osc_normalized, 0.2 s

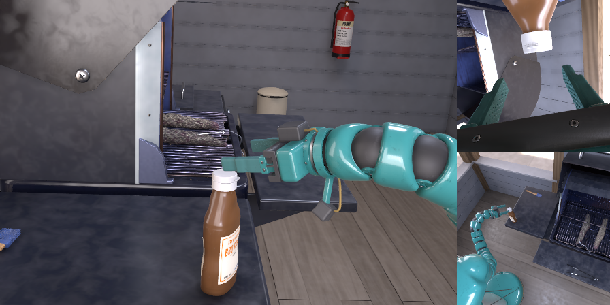R 687 17 241, 75 -60 -26, 60 79 -9, 73. Camera 775 859 543, -7 -94 -33, -100 5 6

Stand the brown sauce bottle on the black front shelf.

[0.031, 0.015, -0.014, -0.065, -0.122, -0.175, -0.27]
